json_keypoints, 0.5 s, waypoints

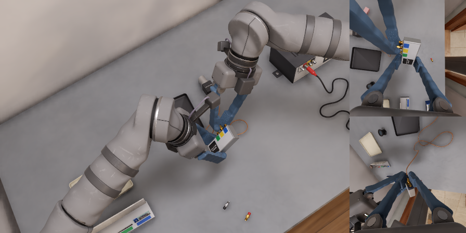R 531 -17 176, -21 44 -87, 0 -89 -45, 7. L 489 19 151, 1 -43 -90, -100 0 -1, 37. Camera 113 148 967, 52 -8 -85, -37 -92 -14
{"right": {"points": [556.2, -69.5, 280.7, 530.8, -5.0, 181.9, 530.8, -29.2, 169.8]}, "left": {"points": [488.2, 70.4, 259.7, 460.9, 18.8, 151.1, 517.4, 18.8, 151.6]}}

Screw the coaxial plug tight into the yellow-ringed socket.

{"right": {"points": [556.5, -58.6, 284.9, 531.6, 1.1, 182.1, 531.3, -34.6, 168.5]}, "left": {"points": [488.8, 62.2, 268.3, 469.6, 21.7, 155.2, 509.7, 21.6, 155.5]}}
